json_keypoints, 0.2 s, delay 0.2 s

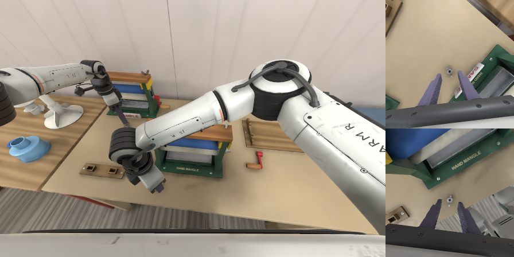R 288 136 61, 0 0 -100, -70 -72 0, 46. L 609 365 62, 0 0 -100, 79 62 0, 46. Base. Camera 146 0 548, 63 0 -77, 0 -100 0
{"right": {"points": [287.1, 135.5, 181.4, 310.5, 159.2, 61.5, 264.6, 112.1, 61.3]}, "left": {"points": [609.5, 365.3, 181.6, 635.2, 385.6, 61.5, 582.9, 344.7, 61.7]}, "base": [0.0, 0.0, 0.000]}

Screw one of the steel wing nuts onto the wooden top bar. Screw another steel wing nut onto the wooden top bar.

{"right": {"points": [287.1, 135.9, 137.8, 296.4, 145.1, 17.8, 278.3, 126.7, 17.7]}, "left": {"points": [608.1, 365.8, 137.9, 619.0, 373.8, 18.0, 598.3, 357.5, 17.9]}, "base": [-0.2, 0.0, 0.000]}
